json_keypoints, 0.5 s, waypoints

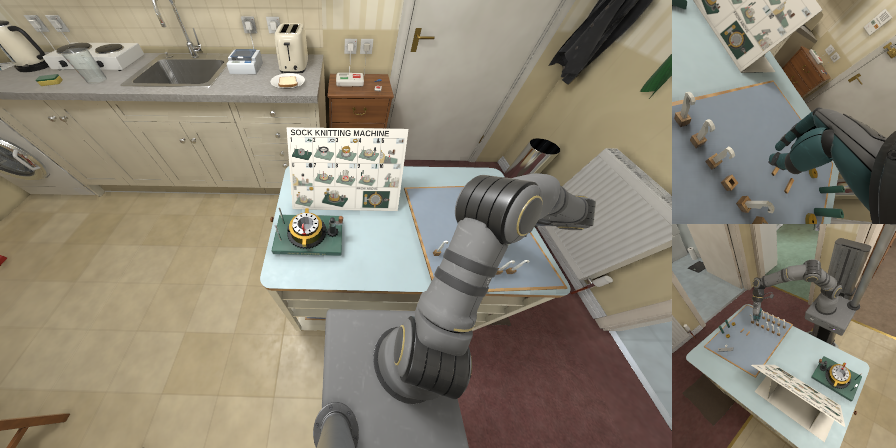R 426 -303 132, 1 0 -100, 96 27 1, 1, tips 12 29 105, 13 49 106, 6 37 62. Base. Camera 13 160 698, 58 1 -81, 2 -100 0
{"arm": {"points": [425.5, -303.4, 252.1, 416.1, -305.5, 132.0, 436.1, -300.0, 132.2], "thumb": [12.3, 29.5, 104.7], "index": [13.3, 49.2, 105.6], "middle": [5.7, 36.5, 62.1]}, "base": [0.0, 0.0, 0.000]}

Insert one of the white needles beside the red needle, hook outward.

{"arm": {"points": [404.8, -401.4, 232.1, 393.7, -402.0, 112.1, 414.9, -400.6, 112.1], "thumb": [12.4, 29.3, 104.7], "index": [12.7, 48.7, 105.7], "middle": [5.7, 36.6, 62.2]}, "base": [0.0, 0.5, 0.000]}
